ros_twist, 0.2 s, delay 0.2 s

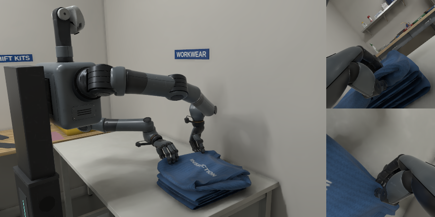R 624 -226 897, -7 -62 -78, 16 76 -63, 6, tips 16 37 122, 25 59 124, 6 59 125, -14 58 122. L 424 -196 891, -8 -61 -79, 13 78 -62, 13, tips 17 -36 122, 25 -64 124, 6 -66 125, -14 -65 121. Base. Camera -388 -1082 1405, 65 73 -20, 75 -67 -3

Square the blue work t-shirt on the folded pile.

right_twist: {linear: {x: 0.000, y: 0.014, z: 0.005}, angular: {x: 0.03, y: 0.03, z: -0.04}}
right_gripper: {position: 0.043}
right_thumb: {thumb_x: -0.004, thumb_y: 0.015, thumb_z: 0.001}
right_index: {index_x: -0.002, index_y: -0.009, index_z: -0.001}
right_middle: {middle_x: 0.000, middle_y: 0.006, middle_z: -0.002}
right_ring: {ring_x: 0.001, ring_y: 0.015, ring_z: -0.003}
left_twist: {linear: {x: 0.001, y: 0.012, z: 0.006}, angular: {x: 0.00, y: 0.00, z: 0.00}}
left_gripper: {position: 0.046}
left_thumb: {thumb_x: 0.000, thumb_y: -0.012, thumb_z: 0.001}
left_index: {index_x: 0.000, index_y: 0.011, index_z: -0.002}
left_middle: {middle_x: 0.000, middle_y: 0.012, middle_z: 0.001}
left_ring: {ring_x: 0.000, ring_y: 0.000, ring_z: 0.000}
cmd_vel: {linear: {x: 0.000, y: 0.000}, angular: {z: 0.00}}
